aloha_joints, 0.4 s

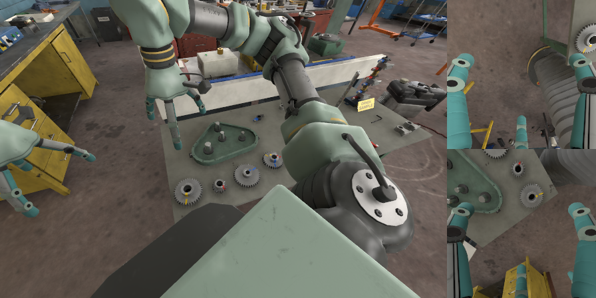R joints 103 40 -75 114 -121 135 118, 416 -179 326, 0 0 -100, 0 100 0, 142, tips 0 -82 147, 71 41 147, -71 41 147. L joints 106 29 -93 98 -113 114 -59, 494 122 280, 0 0 -100, 0 -100 0, 142, tips 0 82 147, 71 -41 147, -71 -41 147. Torso joints 359. Base. Head -41 50. Camera 85 -51 609, 48 -43 -76, -66 -75 0
[1.855, 0.510, -1.618, 1.705, -1.974, 1.994, -1.033, 1.00, 0.000, 0.082, 0.147, 0.071, -0.041, 0.147, -0.071, -0.041, 0.147, 1.795, 0.704, -1.314, 1.998, -2.119, 2.358, 2.054, 1.00, 0.000, -0.082, 0.147, 0.071, 0.041, 0.147, -0.071, 0.041, 0.147, 0.359, 0.000, 0.000, 0.000, -0.717, 0.866]

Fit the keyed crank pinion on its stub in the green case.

[1.855, 0.510, -1.618, 1.705, -1.974, 1.994, -1.032, 1.00, 0.000, 0.082, 0.147, 0.071, -0.041, 0.147, -0.071, -0.041, 0.147, 1.692, 0.789, -1.294, 2.151, -2.134, 2.299, 2.103, 0.81, 0.000, -0.066, 0.146, 0.055, 0.032, 0.146, -0.055, 0.032, 0.146, 0.359, 0.000, 0.000, 0.000, -0.717, 0.865]
